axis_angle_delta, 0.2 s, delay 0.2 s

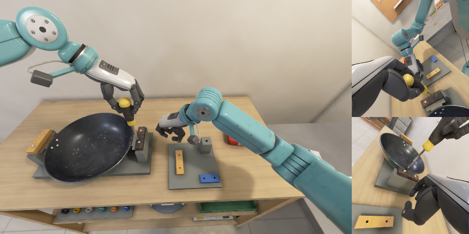R 457 1 142, 0 0 -100, 49 87 0, 6, tips 17 32 106, 18 63 108, 6 43 75. L 454 119 301, 0 0 -100, -10 100 0, 23, tips 16 -26 124, 24 -64 126, 6 -63 125. Base. Head -3 46. Camera 145 -3 576, 70 -4 -72, -5 -100 0

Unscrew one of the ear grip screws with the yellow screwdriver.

right position: 0.0 -0.1 0.0; rotation: 0.74 0.64 0.20 0.1; gripper: 0.6; thumb: 0.0 -0.1 0.0; index: 0.0 0.0 0.0; middle: 0.0 0.0 0.0
left position: -0.1 -0.1 0.1; rotation: -0.02 -0.01 -1.00 15.0; gripper: 0.8; thumb: 0.2 -2.1 -0.6; index: -0.2 1.3 -0.4; middle: 0.0 0.9 -0.3
base: 0.0 0.0 0.0
